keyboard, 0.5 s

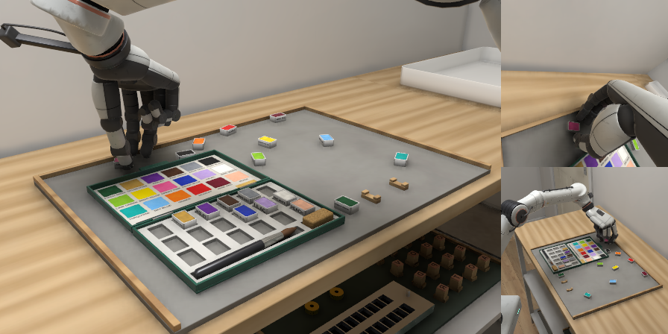R -195 304 748, 0 100 2, 22 -2 98, 27, tips 21 42 176, 34 90 178, 9 91 178, -14 57 94, -30 56 84. Base. Camera 339, 0 41 91, 100 1 0

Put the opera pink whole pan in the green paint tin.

> f4 w1 x14 thumb -1 7 1 index 0 -8 0 middle 0 -8 0
